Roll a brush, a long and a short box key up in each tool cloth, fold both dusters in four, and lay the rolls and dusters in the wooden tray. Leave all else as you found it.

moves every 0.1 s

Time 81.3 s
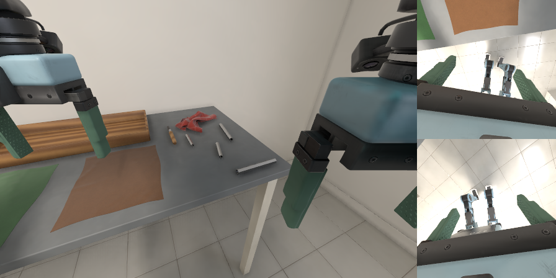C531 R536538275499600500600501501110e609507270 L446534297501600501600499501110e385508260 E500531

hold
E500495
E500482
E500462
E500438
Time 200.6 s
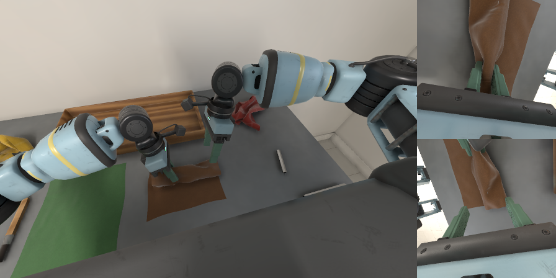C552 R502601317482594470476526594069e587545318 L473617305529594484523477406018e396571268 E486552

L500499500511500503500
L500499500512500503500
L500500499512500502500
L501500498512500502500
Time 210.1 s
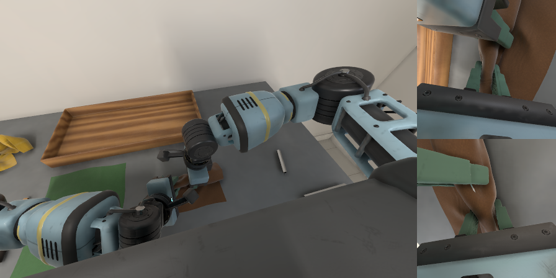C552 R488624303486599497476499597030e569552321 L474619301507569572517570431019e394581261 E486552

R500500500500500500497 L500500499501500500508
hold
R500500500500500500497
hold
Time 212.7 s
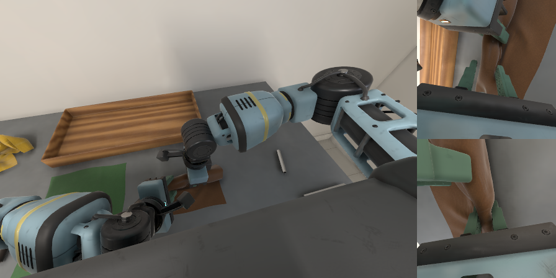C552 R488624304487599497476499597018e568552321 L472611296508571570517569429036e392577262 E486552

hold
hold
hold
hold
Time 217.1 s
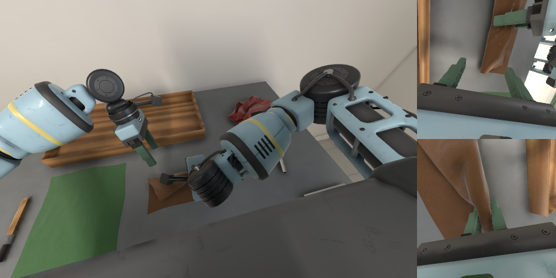C552 R486621310471580552480442579018e564551321 L459600314532591474522466409075e393562270 E486552

R500498503511501502500
R500498504511501502500
R499499504510500503500
R499499503511500503500
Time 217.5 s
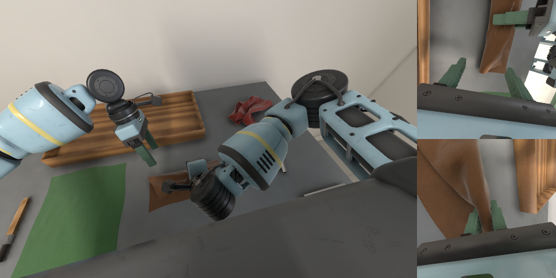C552 R486620312469570564483429568018e561554320 L459600314532591474522466409075e393562270 E486552

R500498503511500503500
R499498503511500503500
R499499503511500502500e489504499
R499499503511500502500
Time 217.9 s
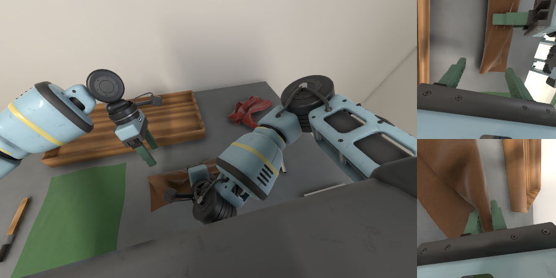C552 R485620313466556575486418555018e556557320 L459600314532591474522466409075e393562270 E486552

R500498503509500502500
R500499501506500502500
hold
hold
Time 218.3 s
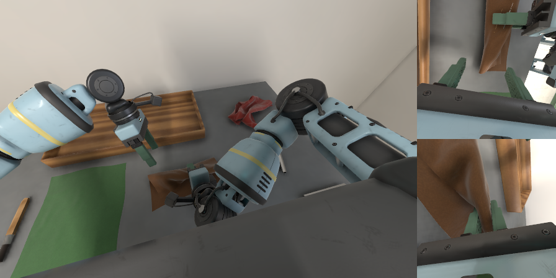C552 R485619313465550579488414549018e554558319 L459600314532591474522466409075e393562270 E486552

hold
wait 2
L501501499500500500507
L503502498
L504503498
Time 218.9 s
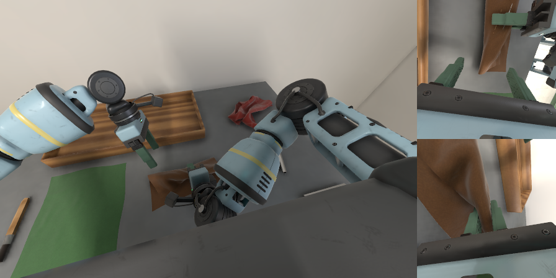C552 R485619313465550579488414549018e554558319 L460601313532591474522466409082e393562270 E486552

L504503497501500501500
L503503497
L503503497
L504504497501500500500
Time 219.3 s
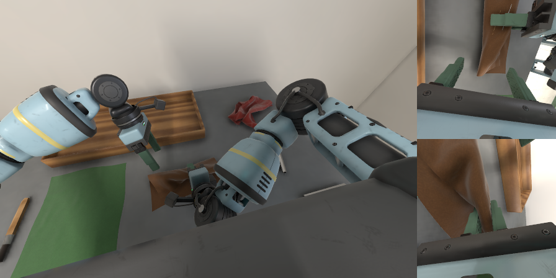C552 R485619313465550579488414549018e554558319 L461602312531592475523467408082e393563270 E486552

L504504497
L504503497
L504503497
L504503497501500500500
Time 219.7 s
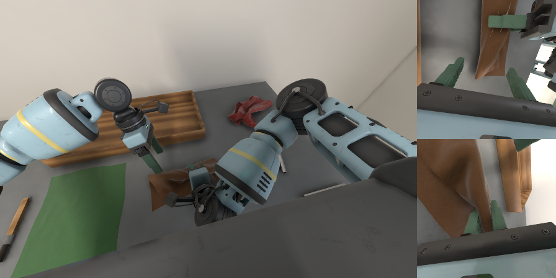C552 R485619313465550579488414549018e554558319 L463604311531592476523468408082e393564269 E486552

L503503498
L503503498501500500500
L504503497
L504503497501500501500
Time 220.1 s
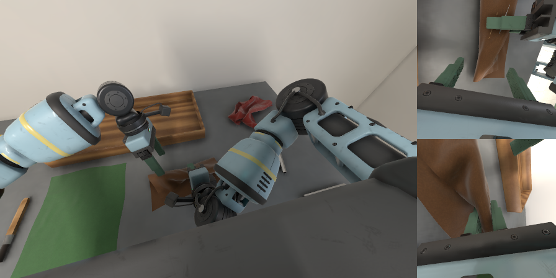C552 R485619313465550579488414549018e554558319 L464605310531592477523469408082e393565269 E486552

L504503497
L504503497
L503503497501500500500
L503503498
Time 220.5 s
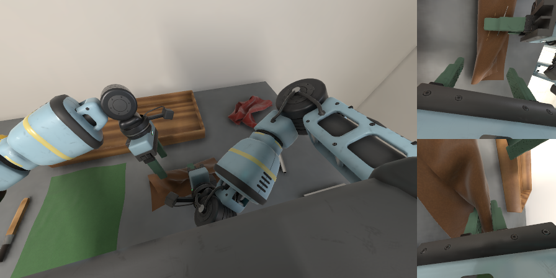C552 R485619313465550579488414549018e554558319 L466606308530593478523471407082e393565269 E486552

L503504498
L504504497
L504504497501499500500
L503504498
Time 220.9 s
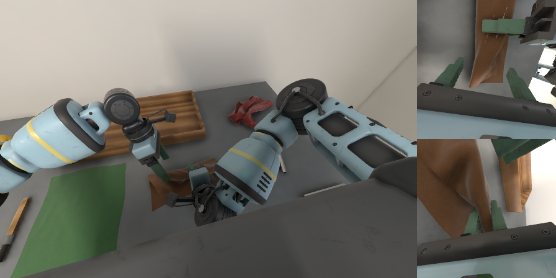C552 R485619313465550579488414549018e554558319 L468608307530593479524472407082e394566269 E486552

L502504498
L503504498
L503504498
L503504498
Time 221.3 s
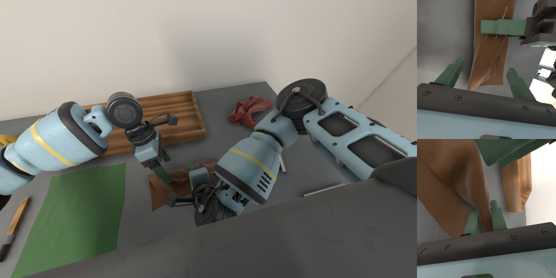C552 R485619313465550579488414549018e554558319 L469610306530593479524472407082e394568269 E486552

L503505498
L502506498
L501505498
L501505499
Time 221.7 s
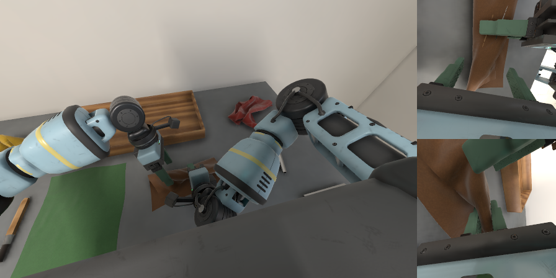C552 R485619313465550579488414549018e554558319 L470612306530593479524472407082e394569268 E486552

L502505499
L502505499
L502505499501500500500
L502505499
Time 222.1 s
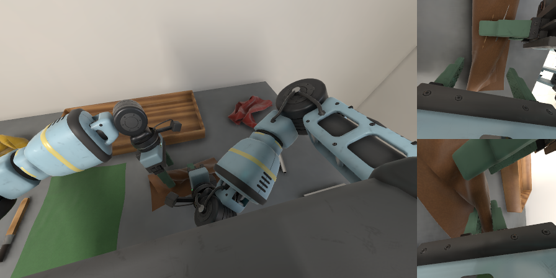C552 R485619313465550579488414549018e554558319 L471615305530593480524472407082e395570268 E486552

L502505498
L502505498
L501505499
L501506499
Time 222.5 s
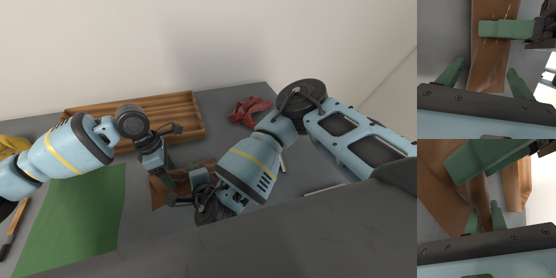C552 R485619313465550579488414549018e554558319 L471617305530593480524472407082e395571268 E486552

L502506499e501499501
L502505499
L502504499
hold
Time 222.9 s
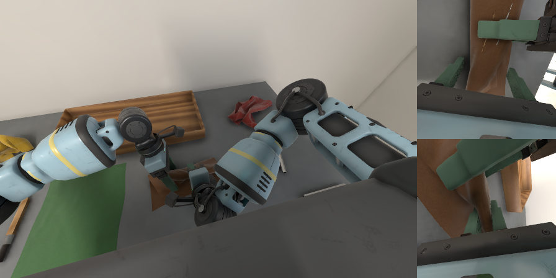C552 R485619313465550579488414549018e554558319 L472619304530593480524472407082e395572268 E486552

hold
L499500500500500500497
L499500500500500500496
L500500500500500500497
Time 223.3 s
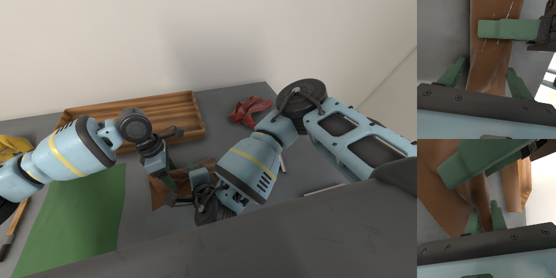C552 R485619313465550579488414549018e554558319 L472619304530593480524472407076e395572268 E486552

hold
L500500500500500500497
hold
L500500500500500500497
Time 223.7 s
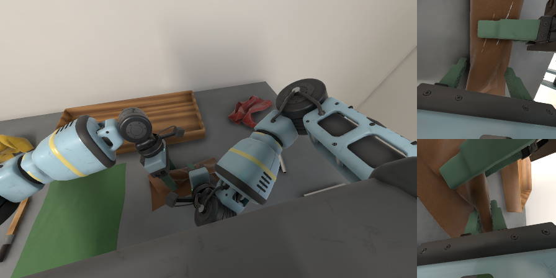C552 R485619313465550579488414549018e554558319 L472619304530593480524472407070e395572268 E486552

hold
L500500500500500500497
hold
L500500500500500500497
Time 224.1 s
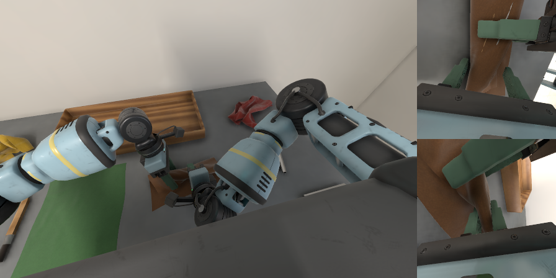C552 R485619313465550579488414549018e554558319 L472619304530593480524472407064e395572268 E486552

hold
L500500500500500500497
hold
L500500500500500500497
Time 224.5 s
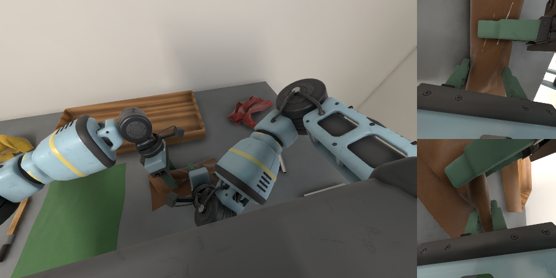C552 R485619313465550579488414549018e554558319 L472619304530593480524472407058e395572268 E486552

hold
L500500500500500500497
hold
L500500500500500500497
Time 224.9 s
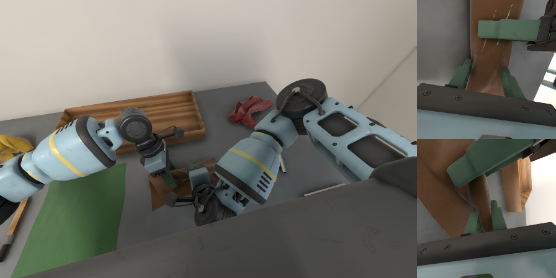C552 R485619313465550579488414549018e554558319 L472619304530593480524472407052e395572268 E486552

hold
L500500500500500500497
hold
L500500500500500500497
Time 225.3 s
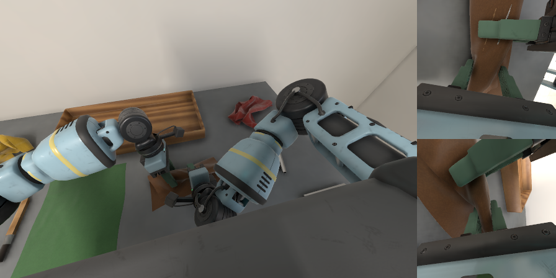C552 R485619313465550579488414549018e554558319 L472619304530593480524472407046e395572268 E486552

hold
L500500500500500500497
hold
L500500500500500500497
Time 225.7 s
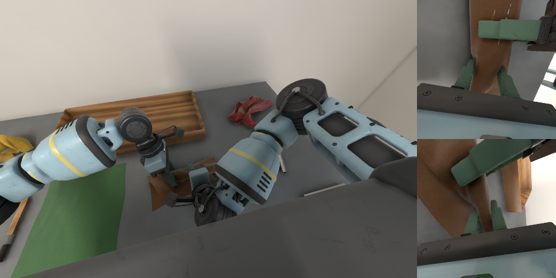C552 R485619313465550579488414549018e554558319 L472619304530593480524472407040e395572268 E486552

hold
L500500499500501500497
hold
L500500500500500500497
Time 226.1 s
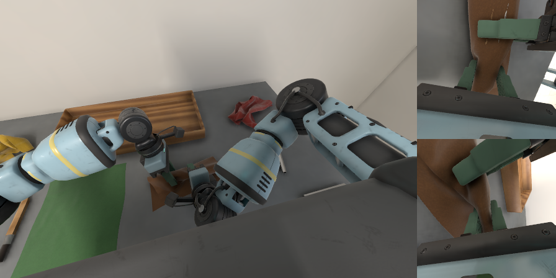C552 R485619313465550579488414549019e554558319 L472619304530593480523473407036e395572268 E486552

hold
L500500500500500500497
hold
hold
hold
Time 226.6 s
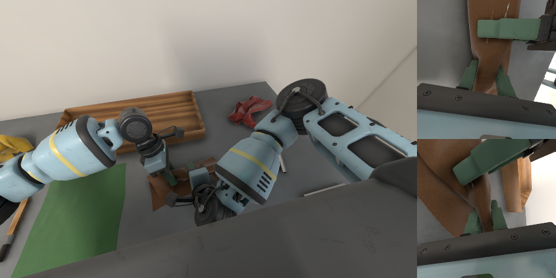C552 R485619313465550579488414549019e554558319 L472619304530593480523473407034e395572268 E486552

hold
L501501500
hold
hold
L500501500
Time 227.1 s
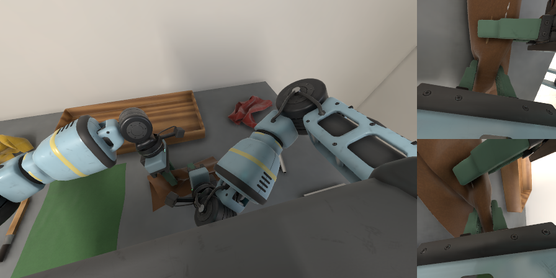C552 R485620313465550579488414549019e554558319 L472619304530593480523473407034e395572268 E486552

hold
hold
L500501500
hold
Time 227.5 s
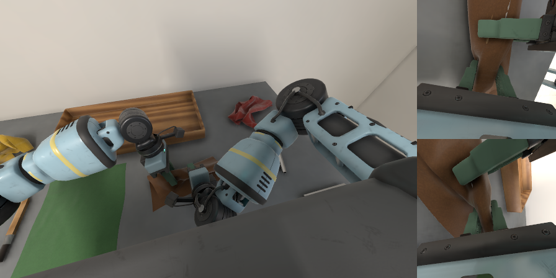C552 R485620313465550579487414549019e554558319 L472620304530593480523473407034e395572268 E486552

hold
L500501500
hold
hold
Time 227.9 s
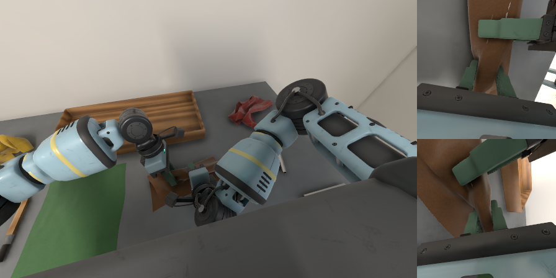C552 R485620313465550579487414549019e554558319 L472620304530593480523472407034e395572268 E486552

L501501499
hold
hold
hold
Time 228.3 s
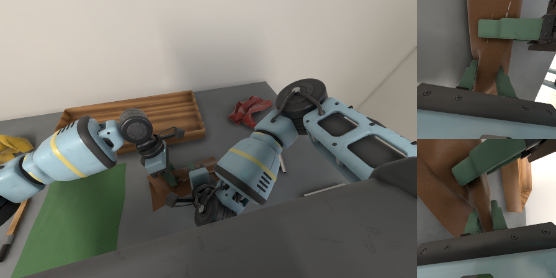C552 R485620313465550579487414549019e554558319 L472620304530593480523473407034e395572268 E486552

R499498501500500500515
R499497502
R499497502 L500500500
R500499501
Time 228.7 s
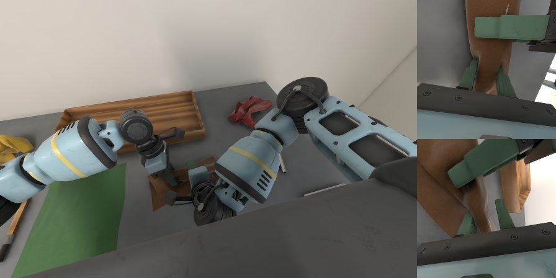C552 R485618314465550579487414549034e554558319 L472620304530593480523472407034e396572268 E486552

hold
hold
L500500500
hold
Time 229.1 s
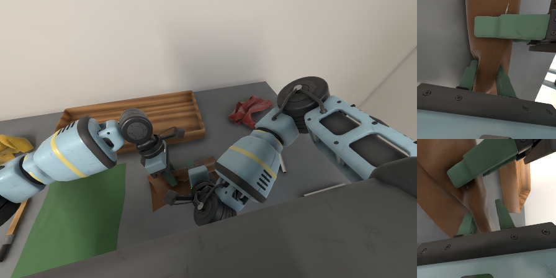C552 R485618314465550579487414549034e554557319 L472620304530593480524473407034e395572268 E486552

R501499500
R502496496
R504493492
R506489487
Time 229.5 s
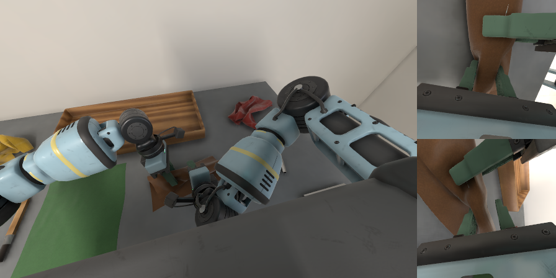C552 R486616312465550579487414549034e554557319 L472620304530593480524472407034e396572268 E486552

R509486484e497496500
R509485486495500499500
R508487492490500498500
R509489498487500498500
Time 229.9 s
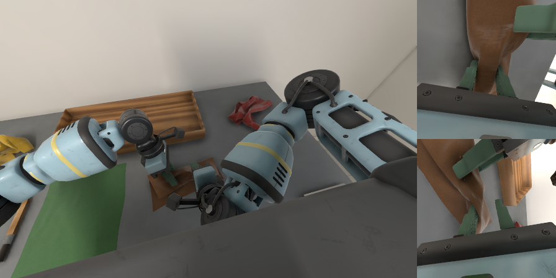C552 R490610307466558574486419557034e557554320 L472620304530593480523472407033e396572268 E486552

R509490501485500497500
R509490502485499497500
R508489501485499497500
R508490502484499497500e526480498
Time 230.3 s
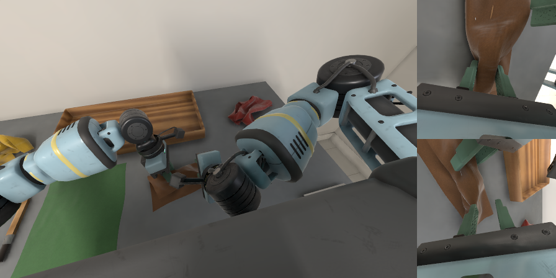C552 R494605308469575558482436574034e570547321 L472620304530593480523472407033e395572268 E486552

R508492504484499497500 L500500500500500500497
R507494506485500497500 L500500500500500500496
R506496506485500497500 L500499500500500500508
R506497506484499497500
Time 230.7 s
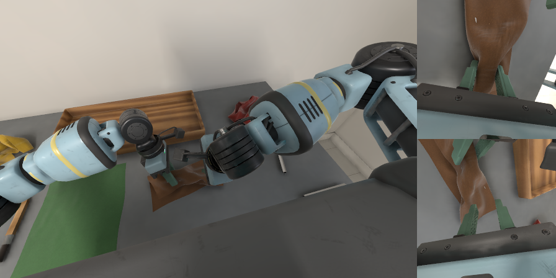C552 R497603310472588538479456587034e581540320 L472620304530593480524473407033e395572268 E486552

R506497508484500497500
R506497508485500497500
R506497507485500497500
R506497507484500497500
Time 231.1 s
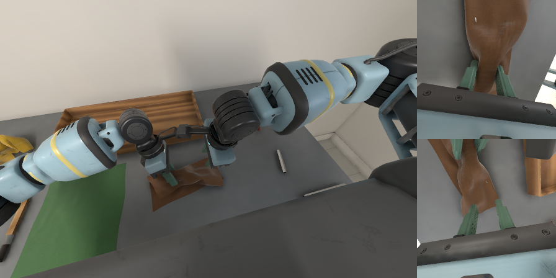C552 R500602313477596516477479595034e588538318 L472620304530593480524473407033e395572268 E486552

R506497508484500497500
R507497508485500497500e504498498
R507497507485500497500
R505497506488499498500
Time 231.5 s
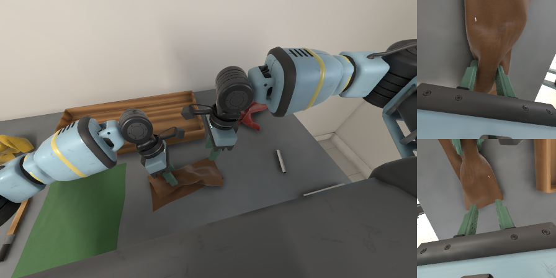C552 R502601317481598493476502597034e590538317 L472620304530593480524473407033e395572268 E486552

R503498504491499498500
hold
hold
R500500500500500500500
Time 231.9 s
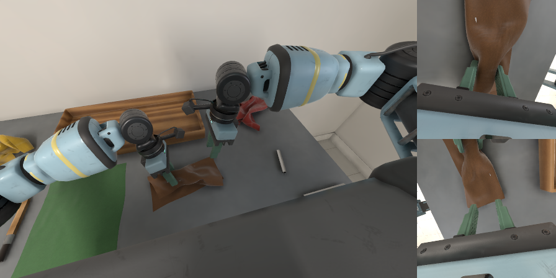C552 R503600318482598487476508597034e589539317 L472620304530593480524472407033e396572268 E486552

hold
hold
L500499500500500500523
hold
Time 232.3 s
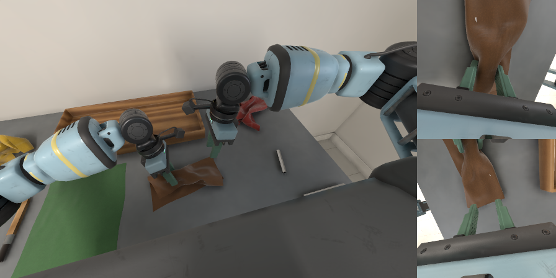C552 R503600318482598487476508597034e589539317 L472620304530593480524473407040e396572268 E486552

L500498500
L500498500
hold
hold
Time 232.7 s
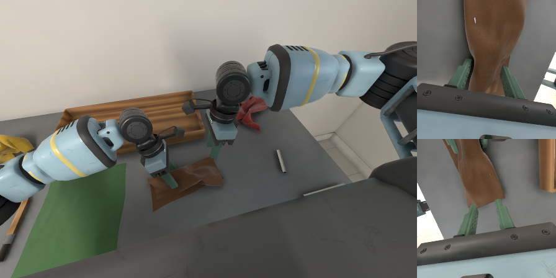C552 R503600318482598487476508597034e589539317 L472620304530593480524473407056e395572268 E486552

hold
R500501494502499498500 L498495501
R501503488504497495500 L496489503
R501505482506495492500 L494482504
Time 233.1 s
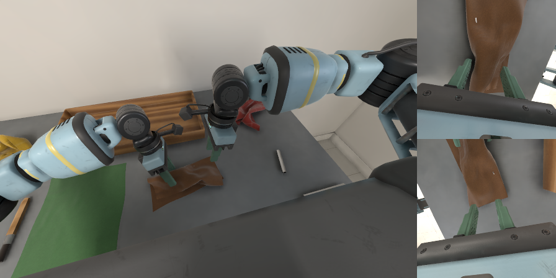C552 R503601314487599491473505596034e588538318 L471616305530593480524473407056e395571268 E486552

R501506477507494490500 L493479503
R500506476507494491500e478490505 L494480498501499502500
R501507478506494493500e480492504 L496484491502498504500
R501507481503495496500 L498492483503497506500
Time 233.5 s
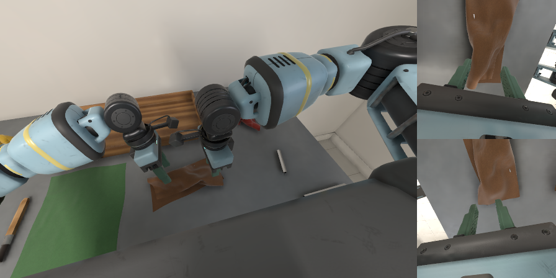C552 R504603304500600500465500594034e579534320 L469608303526595483527476407056e393566268 E486552

R500506485500497499500 L500497477504496508500
R500506487500497500500 L501501475504496509500
R500507487500497500500 L502501474504496508500
R500507487500497500500 L502501474505495508500e500494501
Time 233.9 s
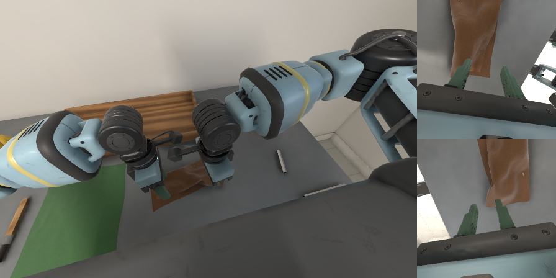C552 R503606298500600500461500592034e576535320 L469608291515598491535486408056e391565267 E486552

R500506487500497500500 L501501474505495508500
R500506487 L501501474504496508500
R500507488499498500500 L501501475504496508500
R500505490 L502500480503497507500
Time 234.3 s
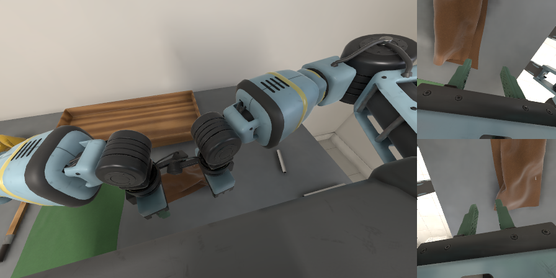C552 R504609293500600500457500590034e574537321 L470609281503600498543497410056e393564269 E486552

R500504493500498500500 L501501486502498505500
L500500493
L500500497
hold
R500500500
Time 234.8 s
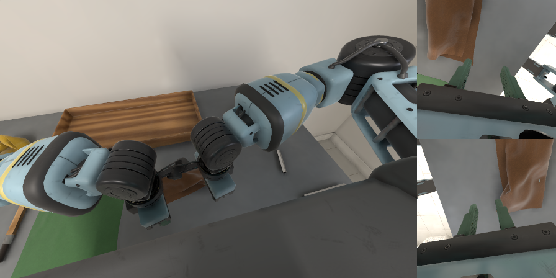C552 R504610291500600500456500590034e573538321 L470609278500600500544500410056e395564270 E486552

R500501500500500500503 L500501501500500500480
R500504500 L500504501
R500509500 L500509500
R500515500 L500515500
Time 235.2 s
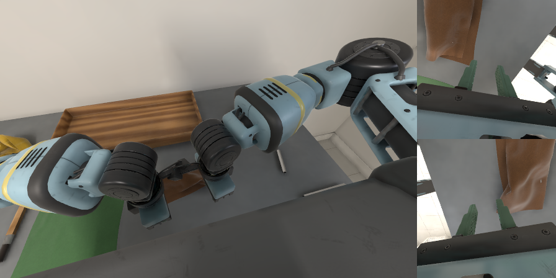C552 R503612291500600500456500590037e573539321 L470611278500600500544500410036e394565270 E486552

R500519500 L500519500500499500500
R500520500 L500521499
R500520500 L500520500
R499516500e497507500 L500516500
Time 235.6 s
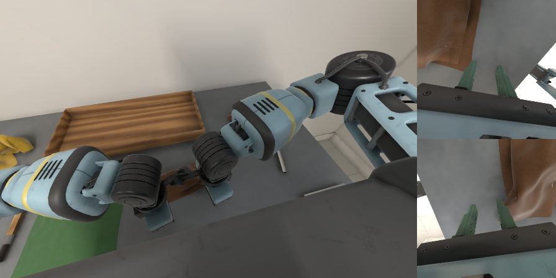C552 R504621291500600500456500590037e572545321 L470620278500600499545500410036e394570268 E486552

R500512500e497504500 L500511500
R500506500 L500506500
L500502500
hold
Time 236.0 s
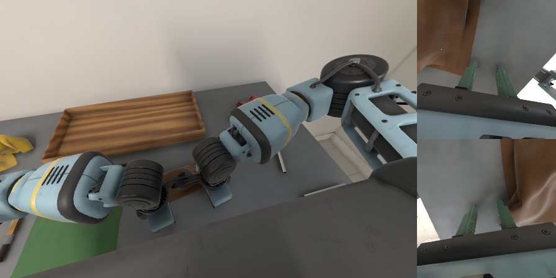C552 R503624291500600500456500590037e571546321 L470623278500600499545500410036e394571267 E486552

L500500500
hold
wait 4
R499500502 L499500501
R498500504 L499500503
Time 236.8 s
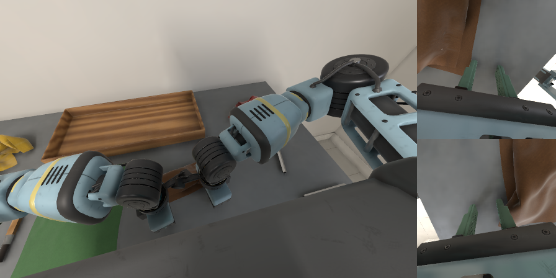C552 R503624292500600500456500590037e571546321 L470623278500600500545500410036e394571267 E486552

R498500505 L498500504
R498500505 L498500504
R497500505 L498500504
R497500505 L498500504
